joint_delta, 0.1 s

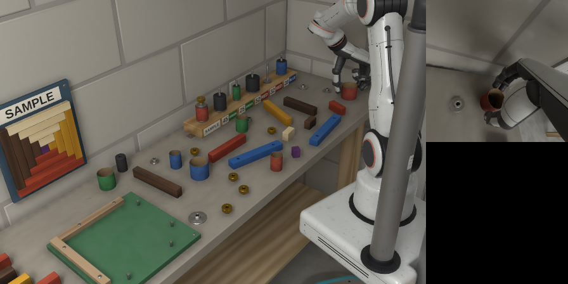R joints 27 19 101 -63 71 83, 513 -373 45, 0 0 -100, -30 -95 0, 67, tips 22 23 177, 34 110 178, 9 111 178, -14 57 94, -31 55 85. Torso joints 410. Base. Camera -517 894 832, 71 -46 -54, -57 -82 -5

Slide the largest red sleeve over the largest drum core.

R500500500500500500493t500506500i500496500m500496500r500499500l500500500
